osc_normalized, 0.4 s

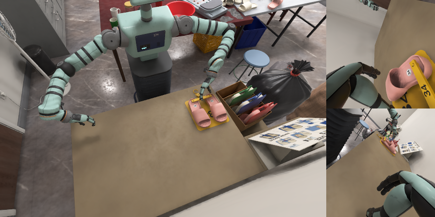R 466 -486 926, 1 1 -100, 25 97 2, 40, tips 12 13 104, 17 66 105, 3 66 106. L 493 241 914, 49 4 -87, -40 90 -19, 81, tips 13 12 102, 18 -91 104, 4 -92 104. Base. Camera 941 -200 1715, -48 16 -86, 32 95 0

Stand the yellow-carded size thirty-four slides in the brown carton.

[0.000, 0.000, 0.000, 0.000, 0.000, 0.000, 0.02, 0.000, 0.000, 0.000, 0.000, 0.000, 0.000, 0.000, 0.000, 0.000, 0.079, -0.316, -0.094, 0.256, -0.179, -0.546, -1.00, 0.000, 0.000, 0.000, 0.000, 0.000, 0.000, 0.000, 0.000, 0.000, 0.000, 0.000, 0.000]
